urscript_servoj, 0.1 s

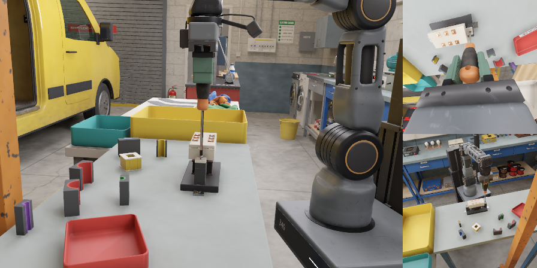R joints 1 -5 95 0 91 -166, 402 -8 249, -2 0 -100, 26 97 0, 31. Torso joints 375. Base. Camera 535 723 298, -17 -96 -22, -98 17 4
servoj([0.0227, -0.0856, 1.6645, 0.0010, 1.5829, -2.9057])
rq_move(170)
set_torso([0.375])
set_base([0.000, 0.000, 0.0000])

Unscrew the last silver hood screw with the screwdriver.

servoj([0.0253, -0.0809, 1.6308, 0.0058, 1.6140, -2.8428])
rq_move(255)
